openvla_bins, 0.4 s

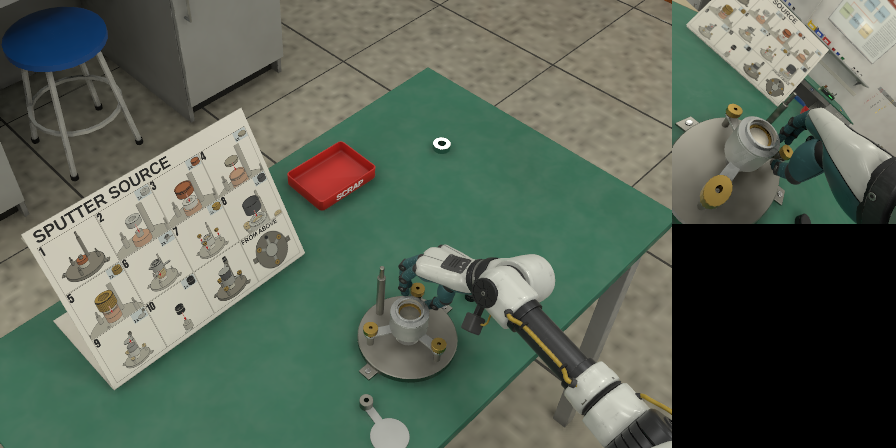R 139 120 1376, -27 48 83, -76 -64 12, 29, tips 14 25 124, 23 67 125, 6 72 126, -10 40 66, -21 39 60. Base. Camera 1166, -1 -67 -74

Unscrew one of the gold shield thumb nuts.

130 110 137 129 128 129 73 128 128 128 128 130 128 128 128 128 128 128 128 128 128 128 128 128 128
